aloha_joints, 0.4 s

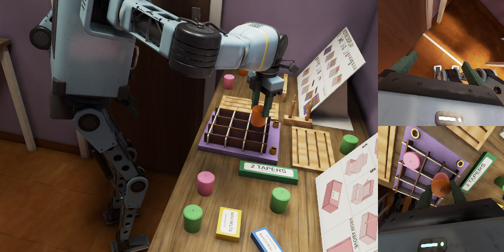R joints 87 79 -85 108 -96 80 23, 396 -454 947, 1 0 -100, 10 -100 0, 44. L joints -36 8 -10 109 0 -25 3, 138 196 638, 52 -16 -84, -18 -98 7, 110. Torso joints 492. Base. Camera -141 -1168 1447, 32 77 -55, 93 -37 3
[-0.632, 0.139, -0.183, 1.898, -0.008, -0.443, 0.052, 1.00, 1.523, 1.383, -1.482, 1.877, -1.684, 1.393, 0.404, 0.40, 0.492, 0.000, 0.000, 0.000]

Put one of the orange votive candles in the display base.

[-0.632, 0.140, -0.183, 1.902, -0.008, -0.443, 0.052, 1.00, 1.557, 1.284, -1.511, 1.856, -1.698, 1.403, 0.456, 0.32, 0.491, 0.000, 0.000, 0.000]
